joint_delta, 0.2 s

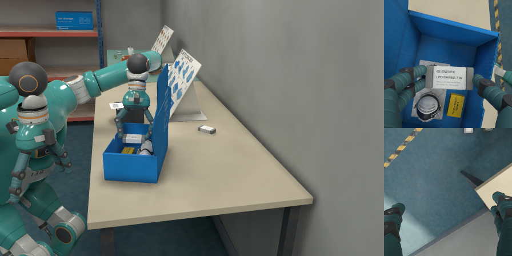R joints 140 96 -76 104 -67 110 135, 461 -340 169, 0 -2 -100, 3 100 -2, 126, tips 0 -75 145, 12 74 147, -12 74 147. L joints 135 73 -72 116 -68 78 -77, 464 73 122, 10 -32 -94, -89 -45 6, 68, tips 0 45 146, 12 -40 147, -12 -40 147. Torso joints 278. Base. Camera 1013 -863 591, -32 87 -38, 93 36 3

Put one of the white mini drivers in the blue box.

R500500500500500499500500t500501500i500500499m500500499 L463446477473445441427485t500485499i500512499m500512499 B500500500
